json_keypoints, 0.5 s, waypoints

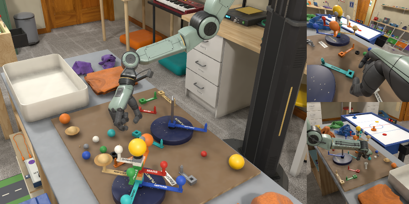R 623 268 801, -25 27 -93, 73 69 0, 22, tips 22 27 129, 22 85 131, 8 52 89, -13 48 80. Base. Camera 691 1274 1543, -13 -84 -53, -99 16 0
{"arm": {"points": [653.0, 235.6, 912.6, 607.3, 253.9, 801.1, 638.0, 283.0, 801.3], "thumb": [22.3, 27.4, 128.9], "index": [22.3, 85.2, 130.6], "middle": [8.2, 52.4, 89.1], "ring": [-13.4, 48.0, 80.0]}, "base": [0.0, 0.0, 0.000]}

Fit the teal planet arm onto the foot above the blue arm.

{"arm": {"points": [634.5, 254.9, 882.0, 588.3, 272.8, 770.7, 619.0, 302.2, 770.7], "thumb": [22.3, 27.0, 128.8], "index": [22.0, 85.3, 130.6], "middle": [8.2, 52.4, 89.2], "ring": [-13.4, 48.0, 79.2]}}
